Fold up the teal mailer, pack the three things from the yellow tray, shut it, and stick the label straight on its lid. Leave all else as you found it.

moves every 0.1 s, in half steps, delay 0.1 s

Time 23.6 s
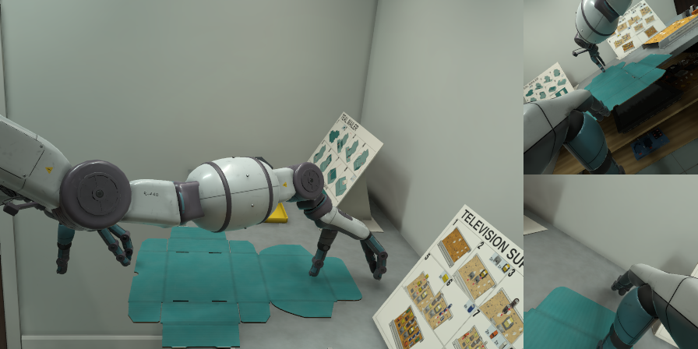C519 R567643534511599500599489506119t521486652i530630654m505630654e438587465 L421654527519598503403519487119t521514652i530370653m506370655e294628591

hold
R501500498
hold
hold
hold
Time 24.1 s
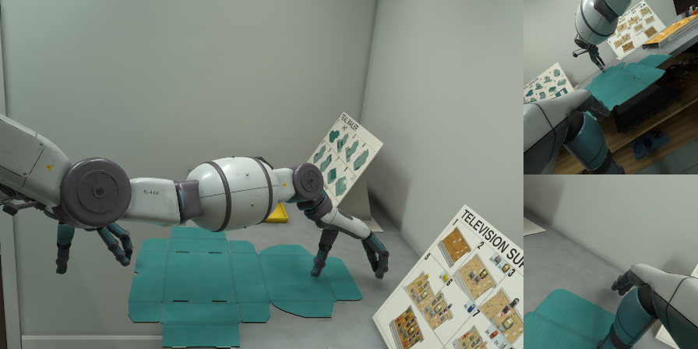C519 R566643533512599500599488506119t521486652i530630654m505630654e438588465 L420654526519598503403519487119t521514652i530370653m506370655e294628591

hold
Lt521490503i501492497m500496500
R500500500 Lt559453496i503475487m500480496
Lt574416475i505466479m500463488
Lt548392450i507460469m500452477
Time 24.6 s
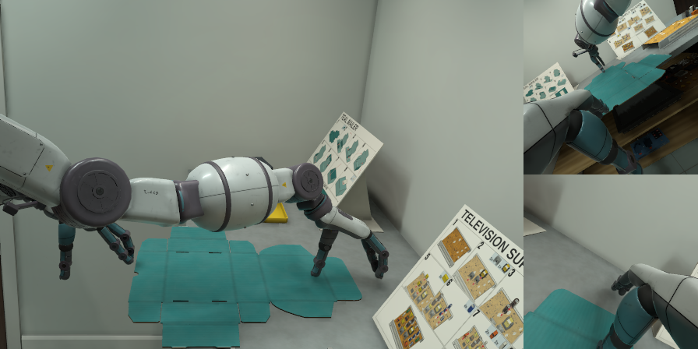C519 R566643533512599500599488506119t521486652i530630654m505630654e438588465 L420654526519598503403519487103t579474649i532350644m506349651e294628591

Lt497400444i505473477m501467481
Lt475436461m501483487
Lt480474484i501496494m500491491
Lt486492498i501497496
Lt493497499
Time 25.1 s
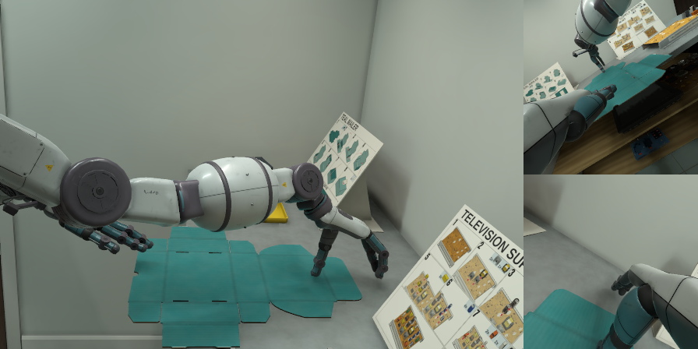C519 R566643533512599500599488506119t521486652i530630654m505630654e438588465 L420654526519598503403519487036t577375593i537325623m506311627e294628591

Rt522510503i501509497m500504500 Li500497496
Rt559547496i503525488m501516497 Lt498499500i500497496
Rt573584475i505534479m501541487 Lt500499500i500498498
Rt548608450i507539469m501545480 Li500497496
Rt497599444i505524478m500538478 Li500498497
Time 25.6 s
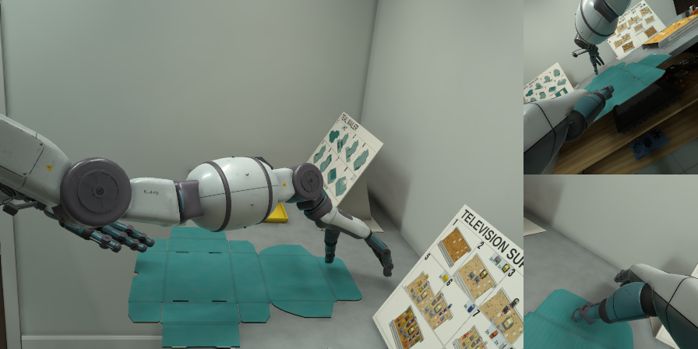C519 R566643533512599500599488506082t599563631i535664633m506668644e438588465 L420654526519598503403519487035t573372592i537323620m506310626e294628591

Rt475564461m500519485 Lt501500500i500498497
Rt482525485m500507493 Li500501500
Rt492507496i499491508m500497502 Li500501501
Rt501499502i497464518m500475515 Lt498499500i500501501
Rt502497503i496442513m501445517 Lt499500500
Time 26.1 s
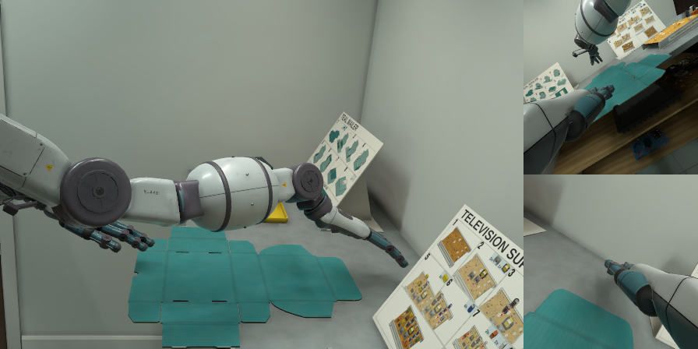C519 R566643533512599500599488506026t578624594i536663631m506679635e438588465 L420654526519598503403519487035t574372592i537323619m506310626e294628591

Rt505494504i497443501m501431505
Rt503495503i499461491m500446493 Lt501500500
Rt502498500 Lt498499500
Rt502498501i500493497
hold
